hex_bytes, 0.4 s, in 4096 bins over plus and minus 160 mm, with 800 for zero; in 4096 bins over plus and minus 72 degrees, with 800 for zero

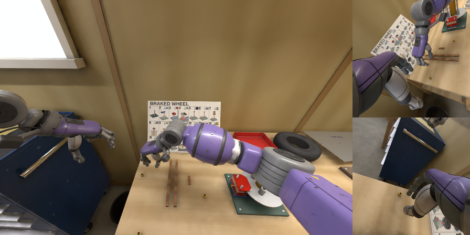R -105 448 322, 1 100 -1, -94 1 34, 26, tips 15 26 124, 24 67 125, 6 67 125, -10 40 66. L -263 306 267, 0 100 0, -72 0 -69, 75, tips 15 -2 125, 24 -92 126, 7 -92 126, -10 -40 66. Base. Head 1 33. Camera 1373, 0 54 84, 100 0 0

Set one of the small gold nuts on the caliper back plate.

878A988FB803802797BA88008008008008008008008008008008008008008008008008008003A1800800800800800800800800800800800800800800800800800
